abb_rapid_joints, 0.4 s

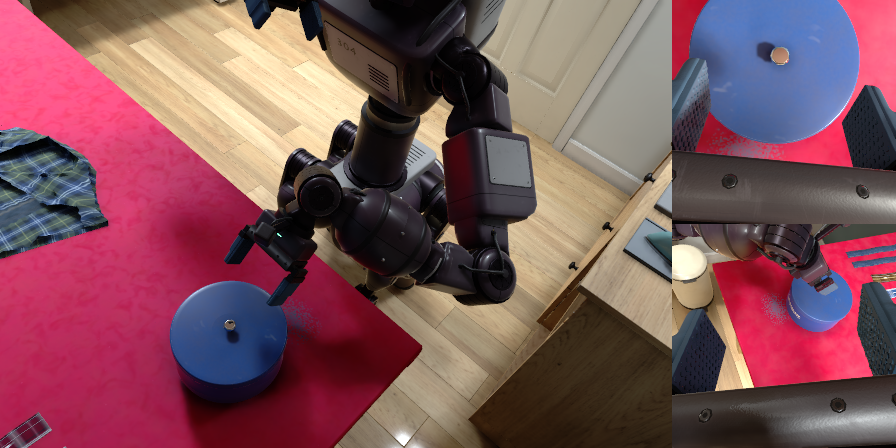R joints 109 63 -39 141 71 -59 -148, 480 16 463, 42 83 -36, 88 -29 36, 94. L joints 62 54 -23 118 -145 89 49, 725 222 198, 70 -2 -71, -3 -100 -1, 94. Torso joints 139. Camera 1058 558 929, -54 -34 -77, -67 73 14
T_ROB_R: MoveAbsJ [109.2,63.0,-38.9,141.4,70.6,-59.0,-147.9], vmax, fine, tool0;
T_ROB_R: g_MoveTo 94.0;
T_ROB_L: MoveAbsJ [62.5,53.8,-23.4,117.9,-144.8,89.3,49.0], vmax, fine, tool0;
T_ROB_L: g_MoveTo 94.0;
Set_torso [138.7];

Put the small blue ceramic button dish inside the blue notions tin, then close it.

Stop;
